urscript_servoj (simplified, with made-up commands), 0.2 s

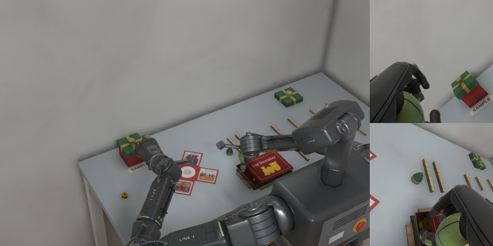R joints 60 17 -74 101 27 -114 104, 484 -64 842, -1 0 -100, 79 -61 0, 12, tips 16 27 124, 15 64 125, 6 45 70, -10 41 63, -22 40 56. L joints 51 67 -52 119 18 -51 56, 570 295 992, 58 7 -81, -81 12 -57, 24, tips 16 -20 107, 16 -74 108, 6 -43 74, -10 -40 66, -22 -40 59. Torso joints 380. Base. Camera -649 836 2250, 66 -38 -64, -50 -87 0
right: servoj([1.0552, 0.2924, -1.2902, 1.7646, 0.4687, -1.9895, 1.8084])
right: rq_move(223)
right: set_thumb([0.016, 0.027, 0.124])
right: set_index([0.015, 0.064, 0.125])
right: set_middle([0.006, 0.045, 0.070])
right: set_ring([-0.010, 0.041, 0.063])
right: set_little([-0.022, 0.040, 0.056])
left: servoj([0.8915, 1.1646, -0.9151, 2.0700, 0.3182, -0.8926, 0.9812])
left: rq_move(190)
left: set_thumb([0.016, -0.020, 0.107])
left: set_index([0.016, -0.074, 0.108])
left: set_middle([0.006, -0.043, 0.074])
left: set_ring([-0.010, -0.040, 0.066])
left: set_little([-0.022, -0.040, 0.059])
set_torso([0.380])
set_base([0.000, 0.000, 0.0000])

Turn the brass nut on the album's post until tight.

right: rq_move(220)
right: set_thumb([0.007, 0.028, 0.124])
right: set_index([0.023, 0.064, 0.126])
right: set_little([-0.021, 0.040, 0.056])
left: servoj([0.8917, 1.1642, -0.9151, 2.0705, 0.3179, -0.8935, 0.9811])
left: rq_move(191)
left: set_thumb([0.016, -0.019, 0.107])
left: set_little([-0.021, -0.040, 0.059])
